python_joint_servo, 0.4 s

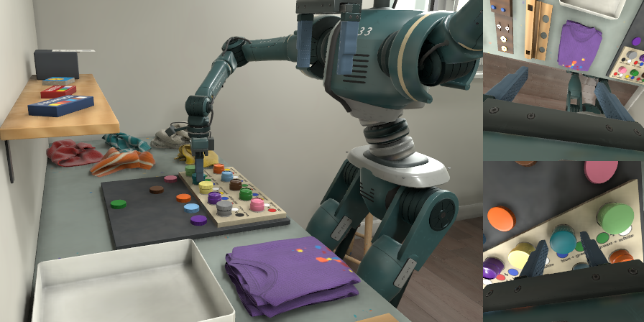R joints 82 63 -114 107 -103 63 -119, 394 -309 780, 0 0 -100, -21 -98 0, 54. L joints -14 128 34 109 130 -91 36, 367 303 1162, 0 0 -100, 0 -100 0, 110. Torso joints 385. Base. Camera 739 903 1213, -35 -89 -30, -93 36 2
right.servo_j([1.438, 1.092, -1.982, 1.875, -1.804, 1.092, -2.077])
right.gripper.move(0.054)
left.servo_j([-0.243, 2.240, 0.593, 1.901, 2.268, -1.588, 0.623])
left.gripper.move(0.110)
torso.move(0.385)
base.move(0.000, 0.000, 0.000)

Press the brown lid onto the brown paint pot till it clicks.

right.servo_j([1.476, 0.989, -1.912, 1.678, -1.672, 1.164, -2.211])
right.gripper.move(0.055)
left.servo_j([-0.244, 2.239, 0.592, 1.902, 2.267, -1.587, 0.623])
